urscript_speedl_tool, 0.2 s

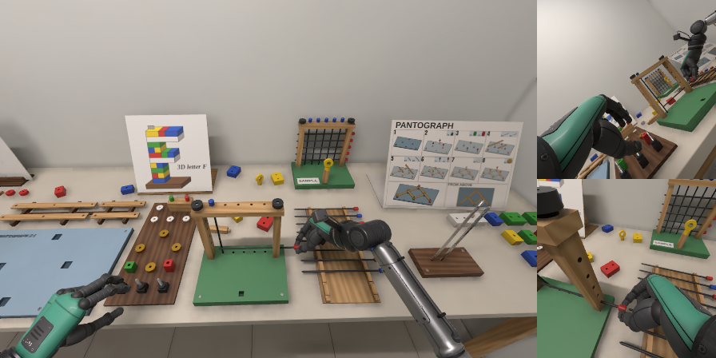R 83 537 356, -53 84 -10, 0 12 99, 1, tips 15 36 124, 16 59 126, 6 45 63, -10 43 56, -22 42 51. L -305 481 197, 34 66 67, -31 75 -58, 36, tips 19 -16 126, 21 -67 126, 4 -67 125, -9 -33 68, -20 -33 62. Base. Head 0 35. Camera 1354, 0 64 77, 100 0 0

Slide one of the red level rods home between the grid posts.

speedl(in_tool([0.025, 0.000, 0.019, 0.00, 0.00, 0.00]), a=5) # right
rq_move(254) # right
set_thumb([0.000, 0.000, 0.000]) # right
set_index([0.000, 0.000, 0.000]) # right
set_middle([0.000, 0.000, 0.000]) # right
set_ring([0.000, 0.000, 0.000]) # right
set_little([0.000, 0.000, 0.000]) # right
speedl(in_tool([0.000, 0.000, 0.000, 0.00, 0.00, 0.00]), a=5) # left
rq_move(160) # left
set_thumb([0.000, 0.000, 0.000]) # left
set_index([0.000, 0.000, 0.000]) # left
set_middle([0.000, 0.000, 0.000]) # left
set_ring([0.000, 0.000, 0.000]) # left
set_little([0.000, 0.000, 0.000]) # left
set_base([0.000, 0.000, 0.00])
set_head([0.00, 0.00])
